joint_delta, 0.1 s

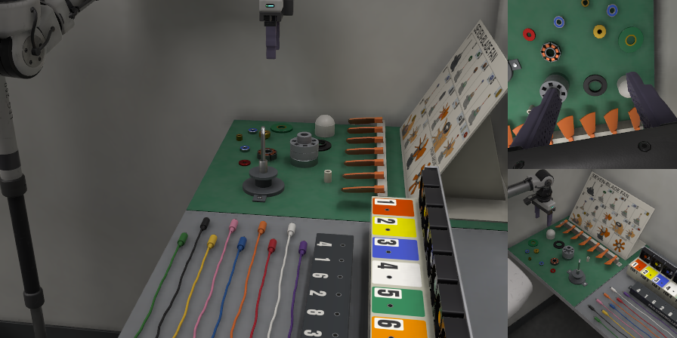R joints -75 107 84 86 -107 -97 -14, 718 272 1045, 0 0 -100, 0 100 0, 69. Torso joints 627. Base. Camera 872 -1207 1437, -12 90 -42, 99 13 -1

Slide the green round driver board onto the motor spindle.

R500500500500500500500500 B500513490
